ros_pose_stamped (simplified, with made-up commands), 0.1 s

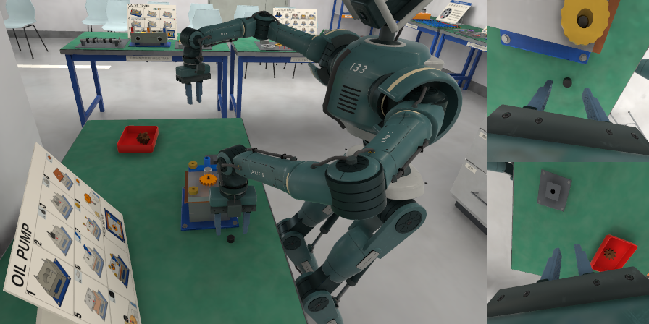R 515 -313 204, 0 0 -100, 88 47 0, 27. L 444 187 43, 0 0 -100, -100 3 0, 58. Base. Camera 544 818 638, -16 -84 -52, -99 16 4
right_pose: {position: {x: 0.5146, y: -0.3128, z: 0.2042}, orientation: {x: -0.513, y: -0.858, z: 0.002, w: 0.001}}
right_gripper: {position: 0.0266}
left_pose: {position: {x: 0.4444, y: 0.1868, z: 0.0425}, orientation: {x: 0.698, y: -0.716, z: 0.002, w: 0.001}}
left_gripper: {position: 0.0581}
base: {forward: 0.0000, left: 0.0000, turn_left: 0.000}

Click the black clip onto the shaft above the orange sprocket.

right_pose: {position: {x: 0.5147, y: -0.3130, z: 0.2040}, orientation: {x: -0.513, y: -0.858, z: 0.002, w: 0.001}}
left_pose: {position: {x: 0.4444, y: 0.1868, z: 0.0365}, orientation: {x: 0.698, y: -0.716, z: 0.002, w: 0.000}}
left_gripper: {position: 0.0361}
base: {forward: 0.0000, left: -0.0001, turn_left: 0.000}
